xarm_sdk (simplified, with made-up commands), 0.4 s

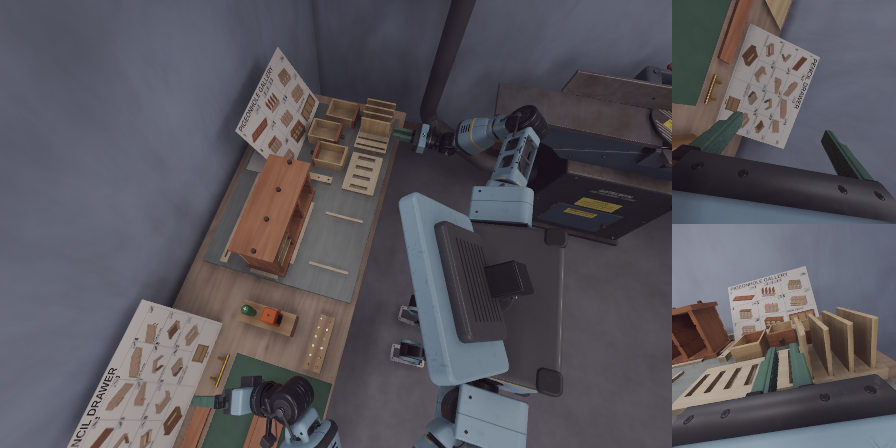R 372 -643 113, 100 1 1, 1 -100 -1, 17. L 597 382 342, 84 28 -46, 43 15 89, 110. Base. Camera 338 213 1182, 13 -36 -92, -96 -28 -3
right.set_servo_cartesian([371.6, -642.8, 113.3, -62.5, -89.4, -117.2])
right.set_gripper_position(135)
left.set_servo_cartesian([597.3, 382.3, 342.4, 117.4, 0.3, 108.6])
left.set_gripper_position(849)
base.move(0.0, 0.0, 0.0)

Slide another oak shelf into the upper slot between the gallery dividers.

right.set_servo_cartesian([370.9, -670.1, 90.8, -11.0, -89.6, -168.7])
left.set_servo_cartesian([597.6, 382.3, 342.2, 117.4, 0.3, 108.7])
base.move(0.0, -0.1, 0.0)
